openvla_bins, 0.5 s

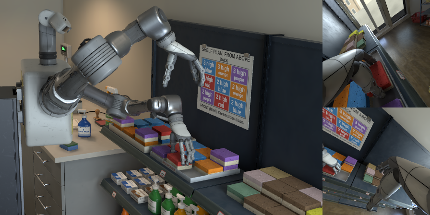R 67 -84 1612, -3 97 25, 95 -5 30, 104, tips 9 -10 133, 25 112 135, 7 113 135, -11 113 131. L 68 207 1975, -6 98 20, -49 -20 85, 92, tips 10 1 135, 25 -106 136, 6 -107 136, -12 -105 131. Base. Camera 733, 3 -97 -25

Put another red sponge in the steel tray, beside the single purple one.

128 128 128 128 128 128 255 128 128 128 128 128 128 128 128 128 128 128 128 127 133 129 128 128 128 236 129 131 127 128 126 128 128 127 128 128 125 128 128 128 128
